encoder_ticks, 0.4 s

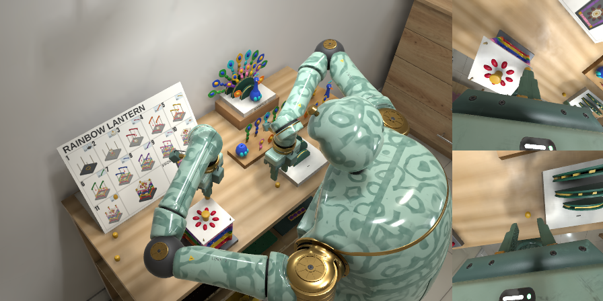R joints 112 45 -107 141 -123 94 -97, 347 -158 75, 1 0 -100, -26 -97 0, 39. L joints 96 23 -73 106 137 -134 -43, 468 66 154, 0 0 -100, 9 -100 0, 0. Torso joints 219. Base. Camera 56 659 1166, 33 -56 -76, -86 -51 0
3327,2554,830,3651,649,3115,944,39,3140,2306,1222,3258,3610,518,1564,0,219,0,0,2048

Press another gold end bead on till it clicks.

3275,2545,787,3635,580,3082,966,33,3127,2307,1223,3259,3596,520,1558,0,219,0,0,2048
